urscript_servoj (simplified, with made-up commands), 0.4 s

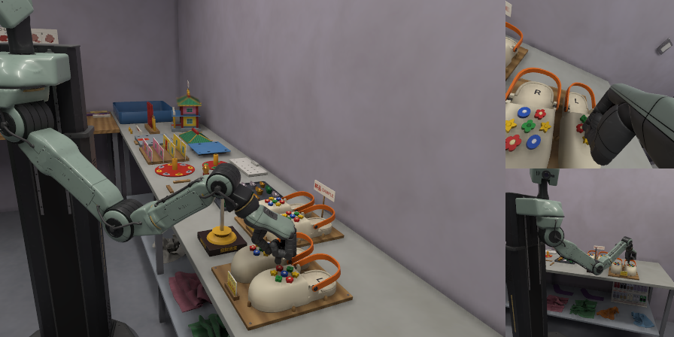R joints -60 47 79 10 -85 -12, 410 684 113, 2 9 -100, 26 96 9, 0, tips 27 52 97, 23 56 148, 8 52 90, -14 49 80. Torso joints 493. Base. Camera 1264 453 667, -93 17 -33, 16 99 4
servoj([-1.0486, 0.8271, 1.3750, 0.1742, -1.4827, -0.2107])
rq_move(255)
set_thumb([0.027, 0.052, 0.097])
set_index([0.023, 0.056, 0.148])
set_middle([0.008, 0.052, 0.090])
set_ring([-0.014, 0.049, 0.080])
set_torso([0.493])
set_base([0.000, 0.000, 0.0000])

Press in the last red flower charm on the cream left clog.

servoj([-1.0429, 0.8294, 1.3985, 0.1764, -1.5078, -0.2119])
set_thumb([0.027, 0.053, 0.096])
set_index([0.023, 0.059, 0.149])
set_base([0.000, 0.000, -0.0001])
